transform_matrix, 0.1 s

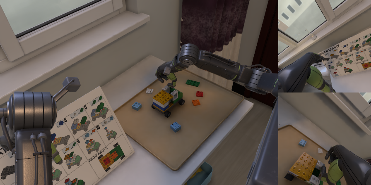R 519 -344 107, -1 1 -100, 97 -24 -1, 12, tips 18 28 106, 18 67 108, 6 43 74, -10 41 64, -22 39 59. L 532 249 365, 0 0 -100, -100 0 0, 96, tips 15 12 123, 21 -106 124, 4 -106 125, -13 -107 122, -28 -104 102. Base. Camera 116 385 835, 45 -59 -67, -84 -53 -9
right matrix: 0.237 0.971 -0.006 0.519 0.971 -0.237 0.005 -0.344 0.004 -0.007 -1.000 0.107; gripper: 0.012; thumb: 0.018 0.028 0.106; index: 0.018 0.067 0.108; middle: 0.006 0.043 0.074; ring: -0.010 0.041 0.064; little: -0.022 0.039 0.059
left matrix: 0.001 -1.000 -0.002 0.532 -1.000 -0.001 0.000 0.249 0.000 0.002 -1.000 0.365; gripper: 0.096; thumb: 0.015 0.012 0.123; index: 0.021 -0.106 0.124; middle: 0.004 -0.106 0.125; ring: -0.013 -0.107 0.122; little: -0.028 -0.104 0.102
base: 0.000 0.000 0.000

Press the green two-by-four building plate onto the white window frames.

right matrix: 0.237 0.972 -0.006 0.519 0.972 -0.237 0.004 -0.344 0.003 -0.006 -1.000 0.107; gripper: 0.013; thumb: 0.017 0.027 0.107; ring: -0.010 0.041 0.066; little: -0.021 0.039 0.059
left matrix: 0.001 -1.000 -0.001 0.533 -1.000 -0.001 -0.002 0.248 0.002 0.001 -1.000 0.365
